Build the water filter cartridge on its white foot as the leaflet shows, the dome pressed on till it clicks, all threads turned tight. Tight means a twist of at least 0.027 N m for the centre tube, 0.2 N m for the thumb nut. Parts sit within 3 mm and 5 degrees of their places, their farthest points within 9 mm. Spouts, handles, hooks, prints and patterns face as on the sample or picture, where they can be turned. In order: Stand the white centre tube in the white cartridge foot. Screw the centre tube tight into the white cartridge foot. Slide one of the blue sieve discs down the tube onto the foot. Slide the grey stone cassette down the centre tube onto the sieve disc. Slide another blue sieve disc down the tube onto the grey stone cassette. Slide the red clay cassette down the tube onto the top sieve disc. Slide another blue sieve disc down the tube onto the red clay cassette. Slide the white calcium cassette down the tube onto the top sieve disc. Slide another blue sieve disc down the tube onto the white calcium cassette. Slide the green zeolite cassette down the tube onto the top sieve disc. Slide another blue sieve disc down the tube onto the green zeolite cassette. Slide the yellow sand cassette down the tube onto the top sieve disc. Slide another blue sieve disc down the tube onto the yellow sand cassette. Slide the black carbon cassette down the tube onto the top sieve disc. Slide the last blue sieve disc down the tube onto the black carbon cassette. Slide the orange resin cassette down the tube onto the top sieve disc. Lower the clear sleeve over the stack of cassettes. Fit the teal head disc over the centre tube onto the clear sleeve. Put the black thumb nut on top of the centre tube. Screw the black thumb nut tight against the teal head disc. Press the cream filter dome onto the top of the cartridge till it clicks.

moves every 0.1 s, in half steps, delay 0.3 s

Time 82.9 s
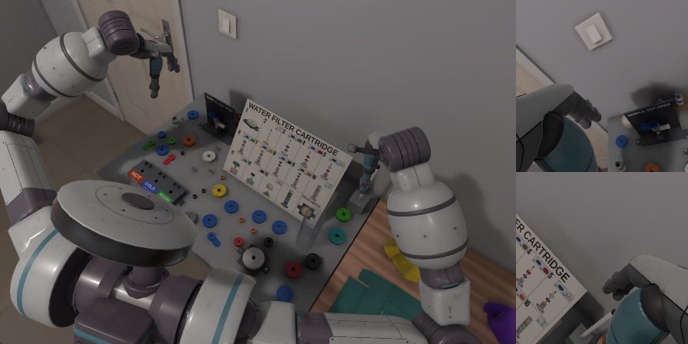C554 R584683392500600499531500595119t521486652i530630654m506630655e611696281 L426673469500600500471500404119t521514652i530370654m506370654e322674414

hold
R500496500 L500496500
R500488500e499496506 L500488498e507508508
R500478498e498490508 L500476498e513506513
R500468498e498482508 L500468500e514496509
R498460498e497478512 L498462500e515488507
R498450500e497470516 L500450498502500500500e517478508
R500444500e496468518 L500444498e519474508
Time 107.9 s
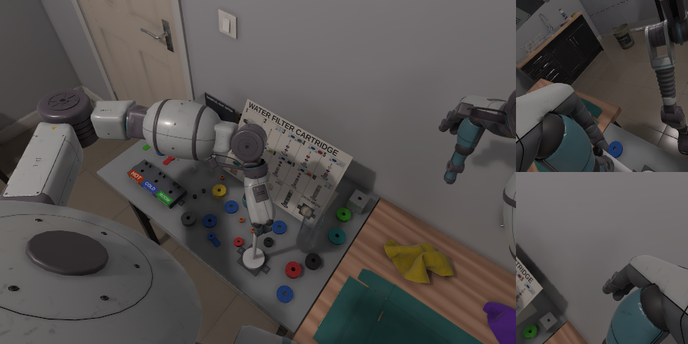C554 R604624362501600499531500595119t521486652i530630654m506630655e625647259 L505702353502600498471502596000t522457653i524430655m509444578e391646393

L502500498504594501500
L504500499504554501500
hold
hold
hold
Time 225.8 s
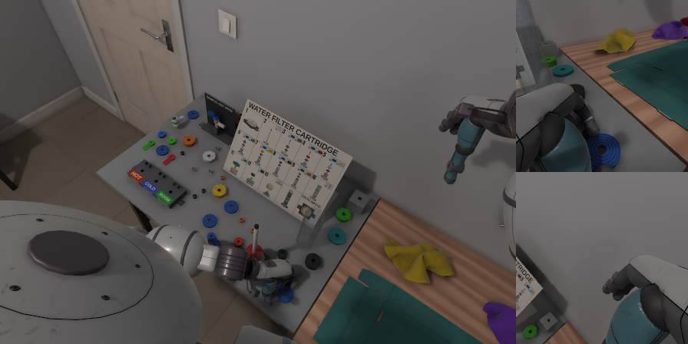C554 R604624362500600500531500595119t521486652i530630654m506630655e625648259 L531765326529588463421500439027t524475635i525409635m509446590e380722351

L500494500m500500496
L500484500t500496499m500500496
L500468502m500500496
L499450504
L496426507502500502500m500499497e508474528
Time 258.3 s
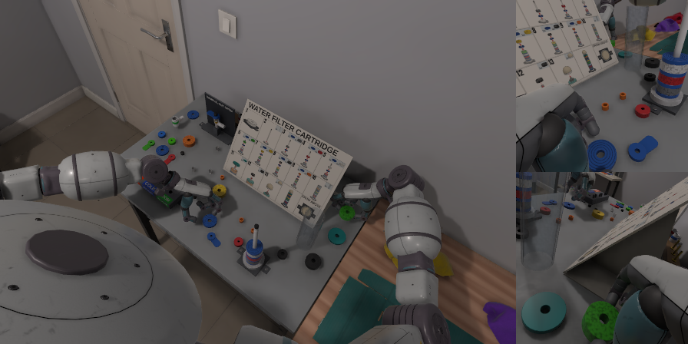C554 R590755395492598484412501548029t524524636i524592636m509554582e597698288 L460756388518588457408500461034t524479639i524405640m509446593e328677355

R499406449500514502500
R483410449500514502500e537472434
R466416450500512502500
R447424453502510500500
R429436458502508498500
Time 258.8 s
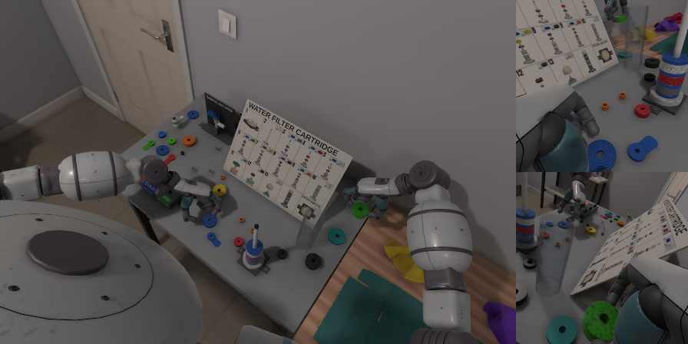C554 R592730384491598484418501557030t524524636i524592636m509556579e607692273 L460756388518588457408500461034t524479639i524405640m509446593e328677355

R414448463502506498500
R407456467502506500500
R404462473
R401466474502502502500
R401470474500500502500
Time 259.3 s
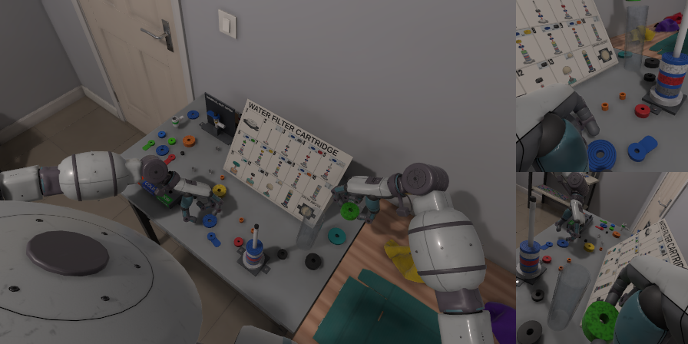C554 R575712373492599488423502564030t524524636i524592636m509556579e613687259 L460756387518588457408500461034t524479639i524405640m509446593e328677355

R401472474
R399474474497498505500
R399476474497498505500
R399480474497496503500
R400482472497496503500
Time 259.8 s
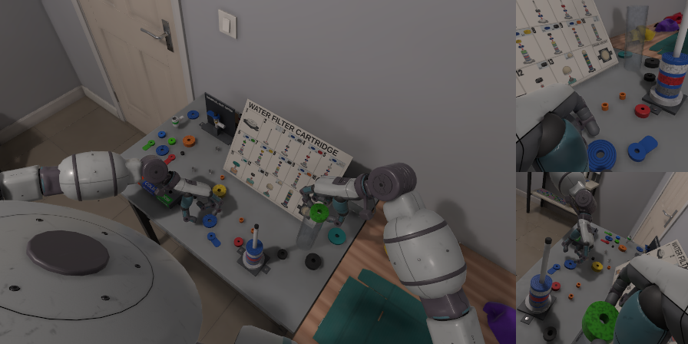C554 R549704366492599488424501565030t524524636i524592636m509556579e613688259 L460756387518588457408500461034t524479639i524405640m509446593e328677355

R398486471
R400488470500496502500
R410492472
R423494477
R444500484502498502500
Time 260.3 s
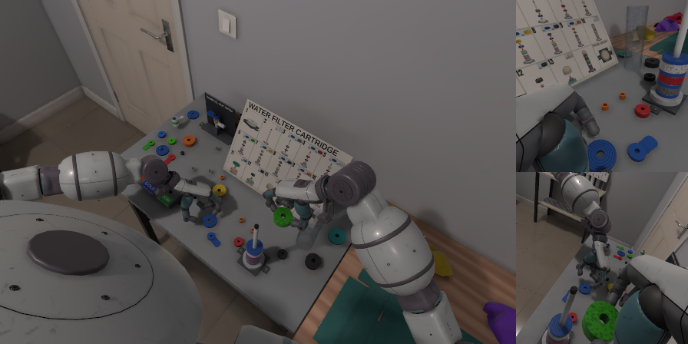C554 R522699358490598486422501563030t524524636i524592636m509556579e609692267 L460756388518588457408500461034t524479639i524405640m509446593e328677355

R468502489
R485504495500498500500
hold
R500500500
R502498500500500502500
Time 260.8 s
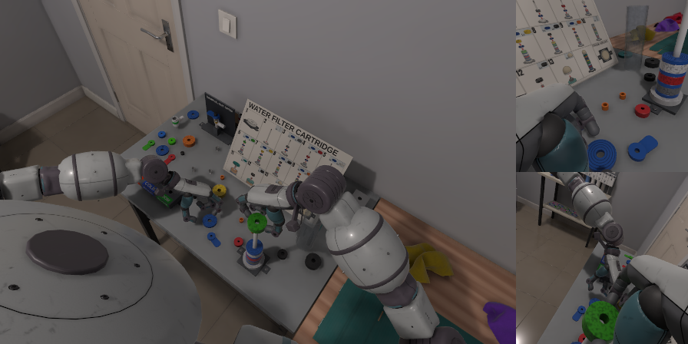C554 R506698354490599487421500562030t524524636i524592636m509556579e604697275 L460756388518588457408500461034t524479639i524405640m509446593e328677355

hold
hold
R502508502
R503516505498500500500
R503524503
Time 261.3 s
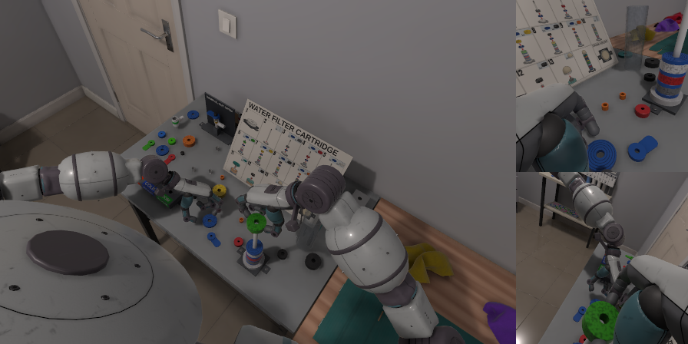C554 R506698354489598486421500561030t524524636i524592636m509556579e603697275 L460756388518588457408500461034t524479639i524405640m509446593e328677355

R502526502
R500526500498500500500
R500526500495500503500
R500522500490500508500
R502520500483500513500
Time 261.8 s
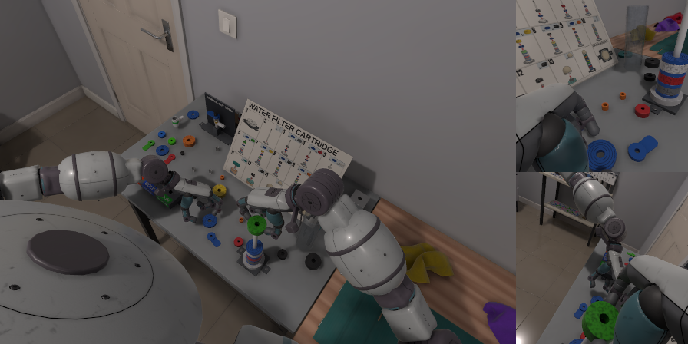C554 R506704354490598485421501561030t524524636i524592636m509556579e603699274 L460756388518588457408500461034t524479639i524405640m509446593e328677355

R502516502480500516500
R502520502478500516500
R502530500481500514500
R502544500485500513500
R502570500490500508500
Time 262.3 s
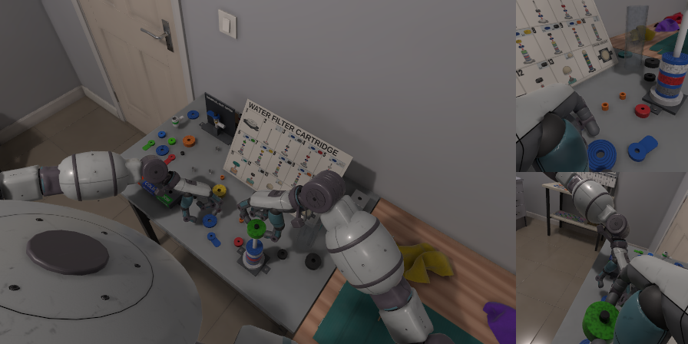C554 R506709354480594473421501561030t523524636i524592636m509556579e602702272 L460756388518588457408500461034t524479639i524405640m509446593e328677355

R500592500
R500588500
R500568500
R502548500
R500532500
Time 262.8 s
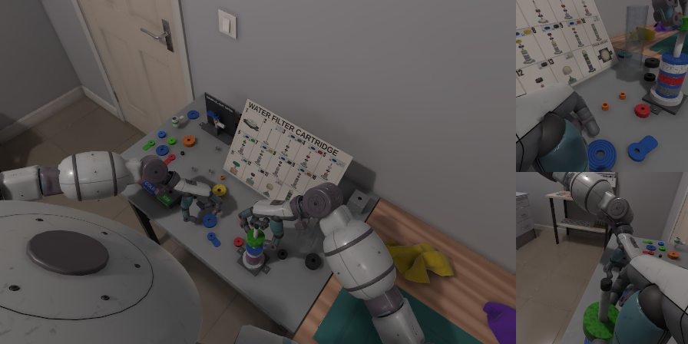C554 R506726353473589463420501561029t523524636i524592636m509556579e598708267 L460756388518588457408500461034t524479639i524405640m509446593e328677355

R500520500
R500514500
hold
R500502500
hold
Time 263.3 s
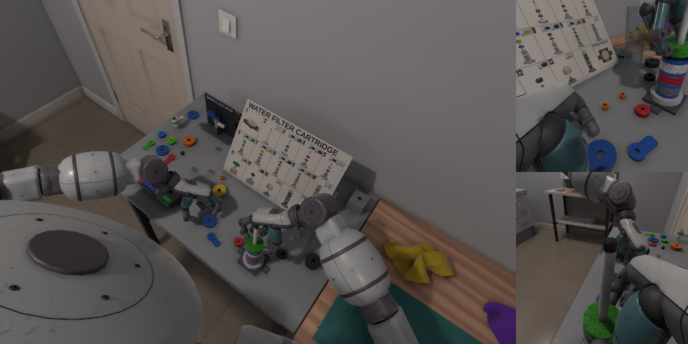C554 R506736353473589463421501561029t523524636i524592636m509556579e596711263 L460756388518588457408500461034t524479639i524405640m509446593e328677355

hold
Rt500502499i500498499
R500498500t500501500i500499500
R500496500t500499501i500501501
R502494500t499499503i500501503
R505492505
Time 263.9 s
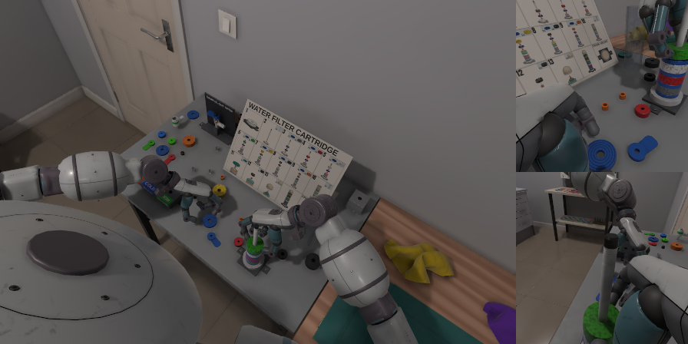C554 R506737353473589463421501561030t523524636i524592636m509556579e596711263 L460756388518588457408500461034t524479639i524405640m509446593e328677355

R513488513500502500500t498499503i499501503
R528472522500504500500t498498505i498503506m500500501
R545456528500508500500t499497503m500499506
R566446527500512500500i499503503m500498509
R583444522500518500500t501497501m500498509
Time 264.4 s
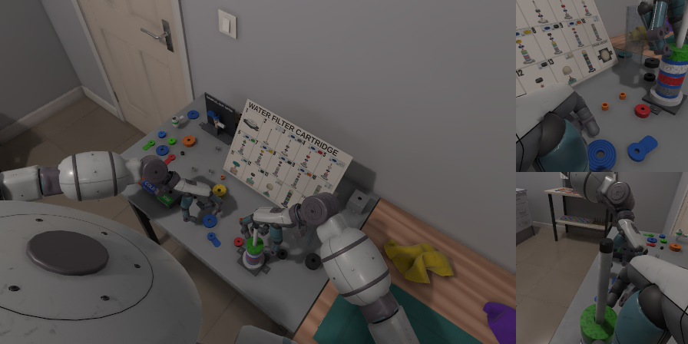C554 R507735355473589464421501561032t522523639i524594639m509556579e597710264 L460756387518588457408500461034t524479639i524405640m509446593e328677355

R590446520500522500500m500500507
R592448520500522500500m500500505
R591450524500522500500
R592454528500524500500m500500502
R594458531500524500500
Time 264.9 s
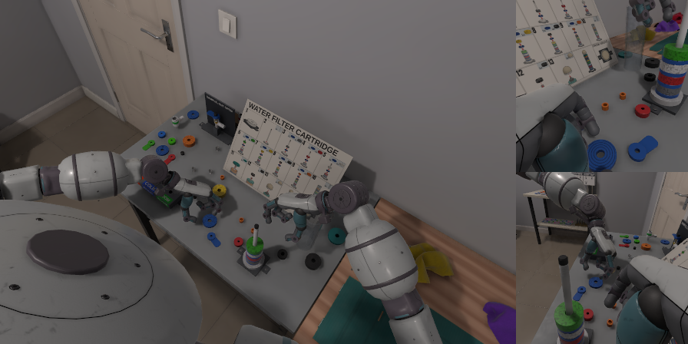C554 R525722361469589468430501571037t522519643i522598644m509554589e604702262 L460756388518588457408500461034t524479639i524405640m509446593e328677355

R593460533500522500500
R583468531500518500500
R572476528500516500500
R551484519500512498500
R532490511500508498500
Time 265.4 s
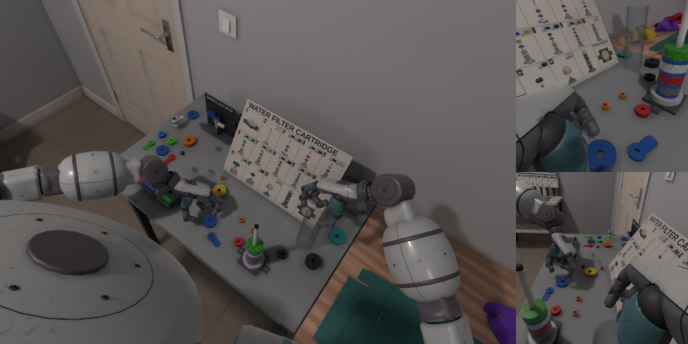C554 R550709369462589475446501584038t522518643i522598644m509554593e611692257 L460756388518588457408500461034t524479639i524405640m509446593e328677355

R513496505
hold
hold
hold
L509502504
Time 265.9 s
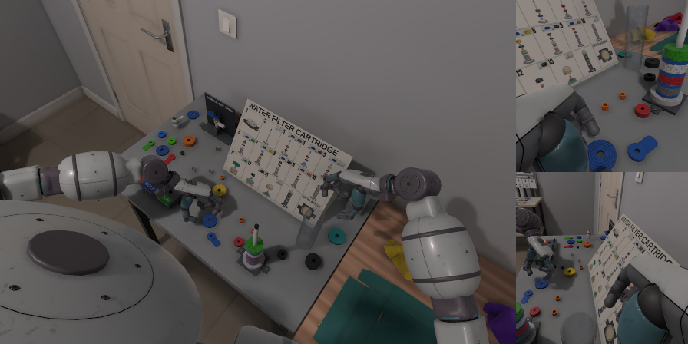C554 R562705374460589479454501589038t522518643i522598644m509554593e613689256 L460756387518588457408500461034t524479639i524405640m509446593e328677355

L517506506
L519520508e520510513
L515534507e520514511
L509536504
L502530500
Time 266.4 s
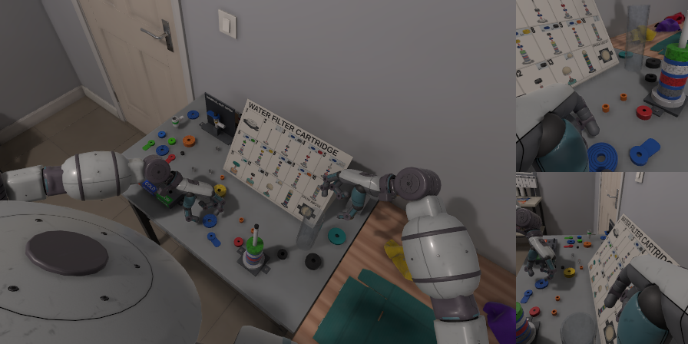C554 R562705374460589479454501589038t522518643i522598644m509554593e613689256 L463757388518588457408500461034t524479639i524405640m509446593e330678356

L498520500
L500514498
L500508500
Lt499500500
hold
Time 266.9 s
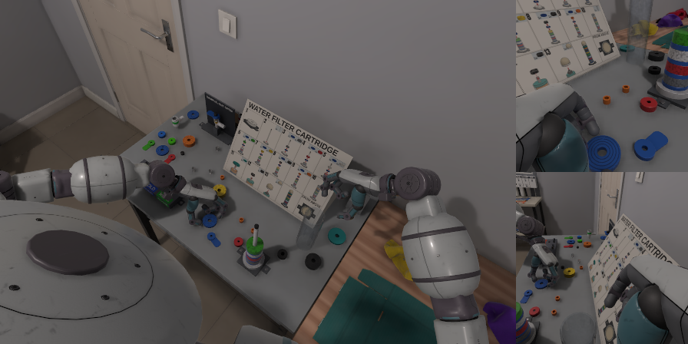C554 R562705374460589479454501589038t522518643i522598644m509554593e613689256 L464764389518588457408500461034t524479638i524405640m509446593e333681357

hold
L501508496t499498497i500502497
Lt500495495i501505495
L503508497
L502504498t500496498i501504498
Lt500501501i500500499
